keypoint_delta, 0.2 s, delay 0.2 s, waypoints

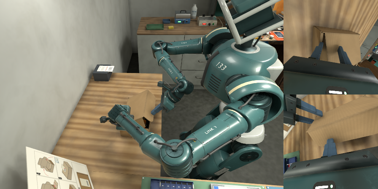R 35 673 654, -68 73 -3, 13 17 98, 0. L -98 696 621, 9 83 56, 12 -56 82, 49. Base. Camera 798, -3 65 76, 100 4 0

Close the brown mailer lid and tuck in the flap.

R495517501487486506487486506 L501509505503505497501505487 B500500500
